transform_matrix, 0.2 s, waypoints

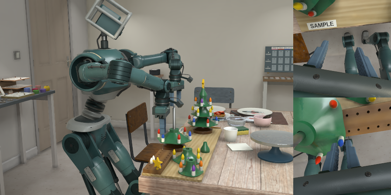R 377 -145 116, 0 1 -100, 7 -100 -1, 16. L 356 174 184, 0 0 -100, -33 -94 0, 55. Base. Camera 787 -1558 535, -32 93 -18, 95 32 -2
right matrix: 0.998 0.068 0.003 0.377 0.068 -0.998 0.008 -0.145 0.003 -0.007 -1.000 0.116; gripper: 0.016
left matrix: 0.944 -0.331 -0.005 0.356 -0.331 -0.944 -0.002 0.174 -0.004 0.003 -1.000 0.184; gripper: 0.055
base: 0.000 0.000 0.000

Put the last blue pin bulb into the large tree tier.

right matrix: 0.999 -0.036 0.004 0.381 -0.036 -0.999 0.007 -0.163 0.003 -0.007 -1.000 0.125
left matrix: 0.944 -0.331 -0.005 0.356 -0.331 -0.944 -0.001 0.173 -0.004 0.003 -1.000 0.185
